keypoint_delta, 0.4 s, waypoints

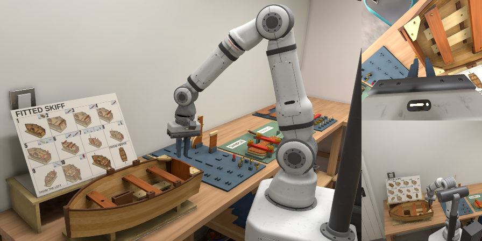R 23 510 1201, -3 100 5, -93 -1 -36, 17. Camera 698, 1 30 95, 100 -4 0

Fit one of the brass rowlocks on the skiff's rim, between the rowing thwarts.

R604516608505500491501500504
